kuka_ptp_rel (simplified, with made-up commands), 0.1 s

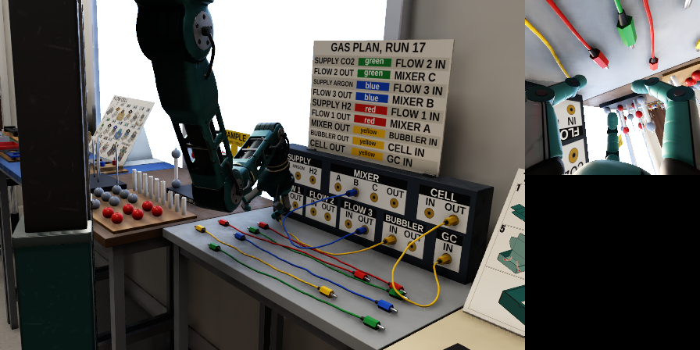R joints -47 21 95 -7 -91 -89, 373 413 62, -15 63 -76, -75 42 50, 71, tips 0 -52 152, 35 20 147, -35 20 147. Torso joints 725. Base. Camera -50 -882 456, 31 93 -22, 95 -31 3

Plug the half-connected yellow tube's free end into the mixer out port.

PTP_REL {A1 0.70, A2 -0.40, A3 -0.03, A4 1.58, A5 -0.50, A6 4.25}
GRIP(51.0)
SET_thumb({thumb_x 0.0, thumb_y 4.5, thumb_z -3.5})
SET_index({index_x -3.6, index_y -2.1, index_z -1.5})
SET_middle({middle_x 3.6, middle_y -2.1, middle_z -1.5})
